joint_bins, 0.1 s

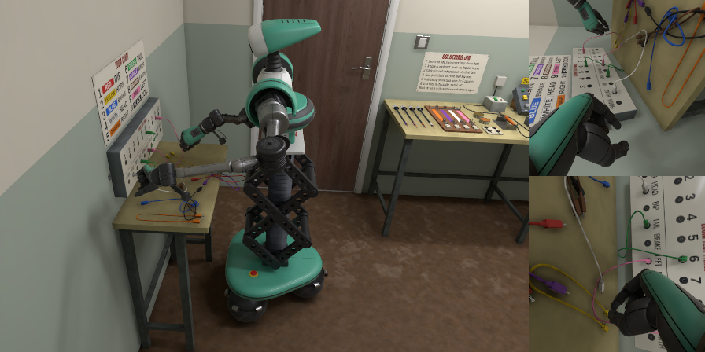R joints 23 20 -57 123 -15 -87 5, 415 -24 886, 39 -44 -81, 74 67 0, 0, tips 15 41 123, 17 55 124, 6 44 73, -10 40 64, -21 39 58. L joints -36 79 34 89 -42 55 42, 478 477 978, 75 -1 -66, 0 100 -1, 10, tips 15 -29 124, 15 -65 125, 6 -43 74, -10 -40 66, -21 -39 60. Torso joints 290. Base. Camera 35 1625 1768, 1 -85 -52, -100 -3 4

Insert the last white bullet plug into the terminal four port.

132 119 126 109 121 132 133 0 129 137 123 130 119 123 128 128 127 128 128 127 128 128 127 128 128 128 128 128 128 128 27 128 128 128 128 128 128 128 128 128 128 128 128 128 128 128 128 128 128 128
